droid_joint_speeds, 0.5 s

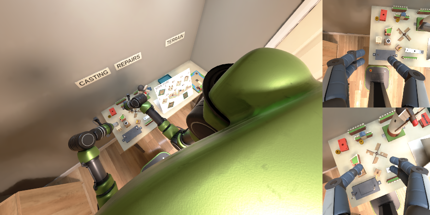R joints -9 -1 108 26 -67 105, 571 -127 1057, 46 -15 -88, -30 -95 1, 61, tips 0 -40 145, 12 38 147, -12 38 146. L joints -13 -8 132 34 -91 104, 458 83 1146, 43 -1 -90, -2 -100 0, 52, tips 0 35 146, 12 -33 147, -12 -34 147. Torso joints 820. Base. Camera 84 -41 1809, 38 -31 -87, -62 -78 0

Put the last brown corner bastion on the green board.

[-0.19, 0.33, -0.91, 0.22, 0.48, -0.39, 0.51, 0.000, 0.000, 0.000, 0.000, 0.000, 0.000, 0.000, 0.000, 0.000, 0.00, 0.00, 0.00, 0.00, 0.00, 0.00, 0.59, 0.000, 0.000, 0.000, 0.000, 0.000, 0.000, 0.000, 0.000, 0.000, 0.000, 0.000, 0.000, 0.000]
